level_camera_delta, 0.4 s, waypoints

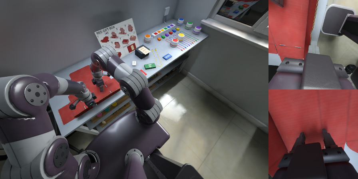R -301 689 423, -17 98 -13, -62 0 79, 61. L -286 624 238, 1 100 -2, 61 -2 -79, 0. Base. Camera 707, 0 86 51, 100 0 0

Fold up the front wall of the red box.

R502510498499499500501 L467509545501500500500 B500500500
